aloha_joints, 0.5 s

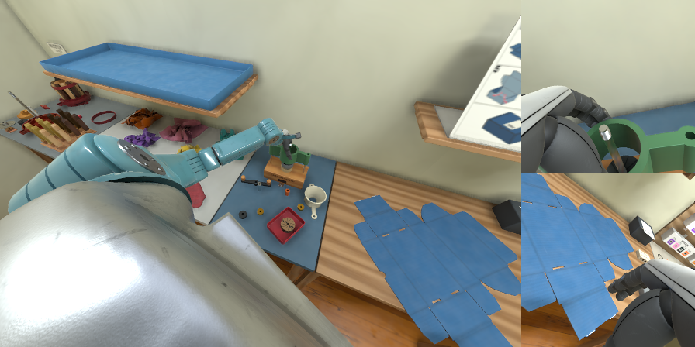R joints -13 42 9 116 36 -63 12, 385 -398 155, 0 0 -100, 100 0 0, 96, tips 15 -12 123, 21 106 124, 4 106 125. L joints 24 40 -20 87 22 -59 70, 566 386 178, 29 -30 -91, -72 -69 0, 71, tips 14 -4 125, 24 -89 126, 6 -90 125. Torso joints 446. Base. Head 47 50. Camera 83 56 699, 44 47 -77, 73 -68 0
[0.425, 0.702, -0.345, 1.527, 0.379, -1.027, 1.226, 0.74, 0.014, -0.004, 0.125, 0.024, -0.089, 0.126, 0.006, -0.090, 0.125, -0.228, 0.735, 0.152, 2.016, 0.629, -1.097, 0.212, 1.00, 0.015, -0.012, 0.123, 0.021, 0.106, 0.124, 0.004, 0.106, 0.125, 0.446, 0.000, 0.000, 0.000, 0.819, 0.873]

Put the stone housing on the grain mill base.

[0.404, 0.649, -0.380, 1.384, 0.328, -0.878, 1.229, 0.59, 0.017, -0.042, 0.119, 0.023, -0.070, 0.125, 0.006, -0.070, 0.122, -0.229, 0.735, 0.152, 2.016, 0.629, -1.096, 0.212, 1.00, 0.015, -0.012, 0.123, 0.021, 0.106, 0.124, 0.004, 0.106, 0.125, 0.447, 0.000, 0.000, 0.000, 0.816, 0.872]
